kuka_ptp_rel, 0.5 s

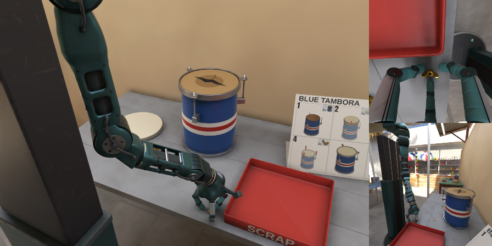R joints 42 -5 61 21 -19 151, 293 -177 15, 0 0 -100, -85 52 0, 37, tips 0 -23 152, 25 14 152, -25 14 152. Torso joints 827. Base. Camera -339 -450 831, 72 41 -55, 47 -88 -4

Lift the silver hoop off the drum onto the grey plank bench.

PTP_REL {A1 -0.06, A2 -1.37, A3 4.22, A4 -2.75, A5 -2.63, A6 2.96}
GRIP(43.6)
SET_thumb({thumb_x 0.0, thumb_y -3.1, thumb_z 0.2})
SET_index({index_x -0.6, index_y -0.3, index_z 1.0})
SET_middle({middle_x 1.0, middle_y -0.4, middle_z 1.0})
